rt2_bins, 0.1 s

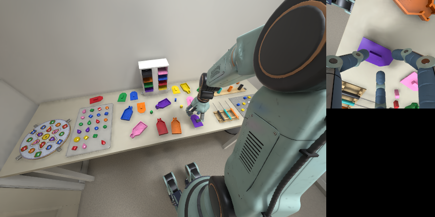R 322 -132 64, 1 1 -100, 99 -13 1, 46, tips 0 -31 147, 26 15 147, -27 15 147. Base. Camera 49 183 612, 57 -22 -79, -37 -93 0

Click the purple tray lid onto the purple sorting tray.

0 124 125 125 128 128 128 173 128 128 128 128 128 128 128 128 128 128 128 128
